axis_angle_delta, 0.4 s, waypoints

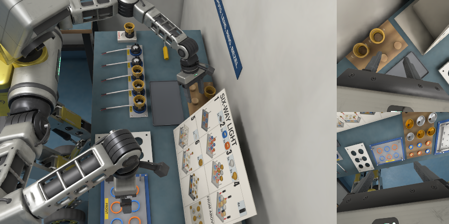R 301 -390 311, 0 0 -100, 0 -100 0, 110. L 580 46 94, 22 -30 -93, -80 -59 0, 60. Base. Camera 318 -680 1081, 12 55 -83, 99 -11 7

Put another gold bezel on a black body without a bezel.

right position: 0.0 0.0 -0.1
left position: 7.4 -0.6 -2.6; rotation: -0.80 -0.60 -0.06 9.3
base: -0.1 0.0 0.0
